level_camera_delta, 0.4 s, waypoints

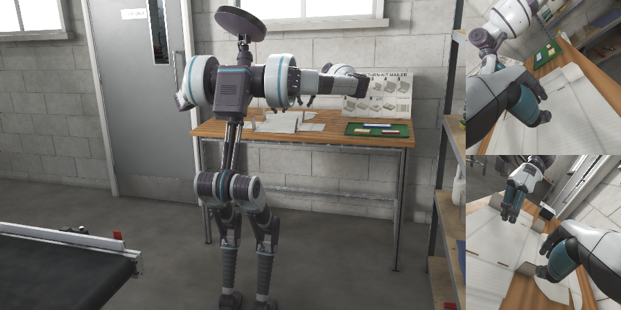R 422 577 2606, -15 98 9, -89 -18 43, 28, tips 22 34 153, 30 82 154, 6 83 154. L 254 592 2517, 18 98 4, -96 17 22, 28, tips 22 -33 153, 30 -82 155, 6 -82 154. Base. Camera 1519, -2 33 95, 100 5 0

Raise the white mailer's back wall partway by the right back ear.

R494500504494490489500t500500500i500500500m500500500 L579526449511509509501t500500500i500500500m500500500 B500500500
